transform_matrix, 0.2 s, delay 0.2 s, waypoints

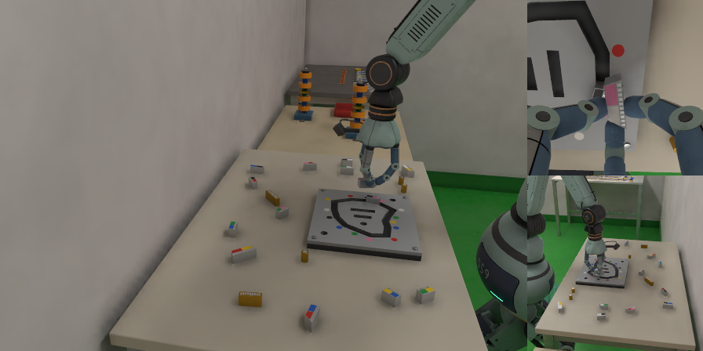R 267 -178 70, 2 0 -100, -68 -73 -1, 13, tips 0 -14 146, 14 8 146, -11 6 145. Base. Camera 574 731 484, -5 -91 -40, -100 5 0
matrix: 0.729 -0.684 0.025 0.267 -0.684 -0.730 -0.004 -0.178 0.021 -0.014 -1.000 0.070; gripper: 0.013; thumb: 0.000 -0.014 0.146; index: 0.014 0.008 0.146; middle: -0.011 0.006 0.145
base: 0.000 0.000 0.000

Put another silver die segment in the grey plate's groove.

matrix: 0.118 -0.993 0.024 0.244 -0.992 -0.119 -0.031 -0.137 0.034 -0.020 -0.999 0.065; gripper: 0.001; thumb: 0.000 -0.006 0.142; index: 0.002 -0.001 0.139; middle: -0.002 0.002 0.140
base: -0.001 0.000 0.000
